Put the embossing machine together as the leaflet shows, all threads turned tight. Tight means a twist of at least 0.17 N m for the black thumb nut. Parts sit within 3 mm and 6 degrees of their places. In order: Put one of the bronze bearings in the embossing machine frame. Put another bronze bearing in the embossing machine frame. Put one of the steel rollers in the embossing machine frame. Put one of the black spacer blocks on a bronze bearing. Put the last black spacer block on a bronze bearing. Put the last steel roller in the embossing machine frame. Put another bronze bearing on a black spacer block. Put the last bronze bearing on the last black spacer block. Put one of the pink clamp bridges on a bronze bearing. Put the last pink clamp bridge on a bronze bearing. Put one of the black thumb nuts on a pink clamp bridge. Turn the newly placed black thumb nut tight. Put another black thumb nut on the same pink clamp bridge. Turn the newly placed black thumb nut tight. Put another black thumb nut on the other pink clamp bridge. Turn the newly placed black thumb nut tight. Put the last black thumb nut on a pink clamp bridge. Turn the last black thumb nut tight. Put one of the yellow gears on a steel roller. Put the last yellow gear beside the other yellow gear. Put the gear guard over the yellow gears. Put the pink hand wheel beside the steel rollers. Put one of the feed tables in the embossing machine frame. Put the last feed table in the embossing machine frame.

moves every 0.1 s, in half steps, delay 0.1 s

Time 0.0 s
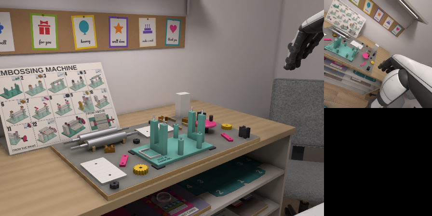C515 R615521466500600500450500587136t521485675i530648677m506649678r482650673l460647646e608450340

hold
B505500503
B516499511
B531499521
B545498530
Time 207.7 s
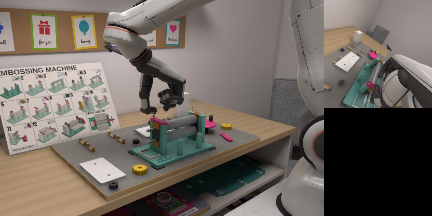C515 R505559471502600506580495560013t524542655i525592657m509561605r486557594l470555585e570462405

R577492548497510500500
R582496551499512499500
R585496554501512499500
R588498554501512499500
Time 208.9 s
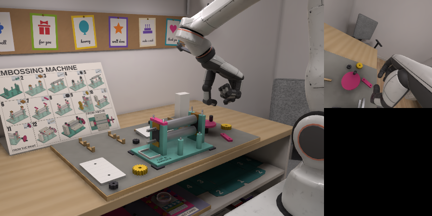C515 R559563505502600501593497538013t524542655i525592657m509561605r486557594l470555585e584460408

R536580523500512497500
R518590510501512499500
R504588502501510499500
R500572497501506499500
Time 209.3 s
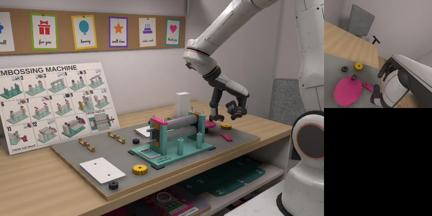C515 R566580509504600500596496529013t525542655i525592657m509561605r486557594l470555585e580462418

R501550499501504499500
R501526499
hold
hold
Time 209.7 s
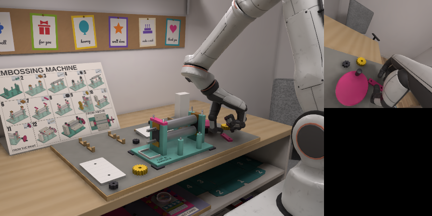C515 R566590509505600501596495526013t524542655i525592657m509561605r486557594l470555585e576465425

hold
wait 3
R499500499
hold
hold
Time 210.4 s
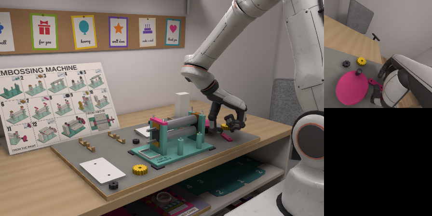C515 R565590509504600501596495527013t524542655i525592657m509561605r486557594l470555585e576465424

hold
R501508499
R501518499500500503500
R501522499
R501516499
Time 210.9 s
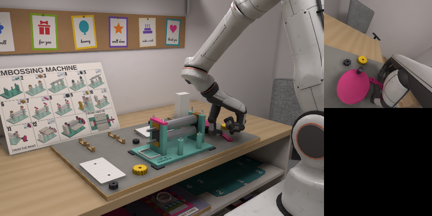C515 R565593509503600501596496527013t524542655i525592657m509561605r486557594l470555585e575466425

R501508499
hold
hold
Rt500503500i500497500
Rt500505500i501495500
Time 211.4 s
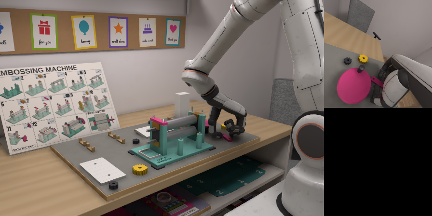C515 R565594509503600501596497527013t524542655i525591657m509561605r486557594l470555585e575466426

hold
Rt500503500i501495500
Rt500502500i500495500
Ri500495500
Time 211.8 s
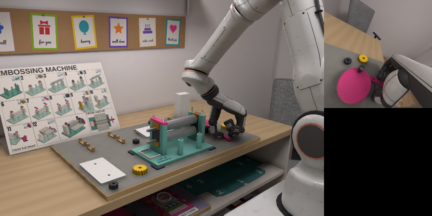C515 R565594509503600501596497527006t525547655i526586657m509561605r486557594l470555585e575466426

Rt500503500i500495500
Rt500504500i501494500
Rt500500499i500498499
Rt500502498i500497498m500501498r500500498l500501498
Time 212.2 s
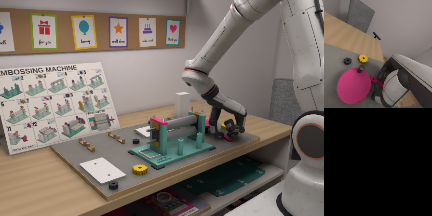C515 R565594509503600501596497527002t524549656i526582658m509561605r486557594l470555585e575466426

Rt500503497i500497497m500500496r500500496l501500496
Rt501505498i501496498m500500495r500500496l501500496
Rm500500495r500500496l501501496
Ri501495498m500500496r500500496l500501497
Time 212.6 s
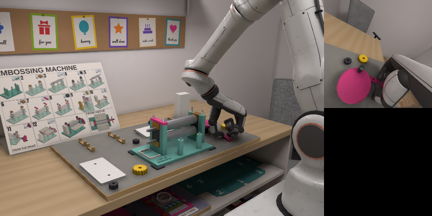C515 R565594509503600501596497527002t524548654i526582657m509562600r486557590l470556581e575466426

Rt501506498m500500496r500500496l500501497
R501494499i501494498m500500496r500501496l500501497
R499474499500498500500t501507497i501494497m500500496r500501496l501501497
R494448497500494500500m500500496r500501496l500501497
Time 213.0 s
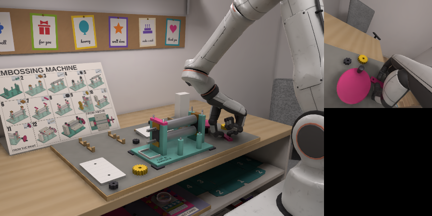C515 R565593509503600501596497527002t525548655i526582657m509562595r486558585l470557577e575466426

R489424494500488500500m500501496r499501496l500501497
R483406491500482500500
R478400488500480500500m500501497r499502498l500501498
R475398488500480500500
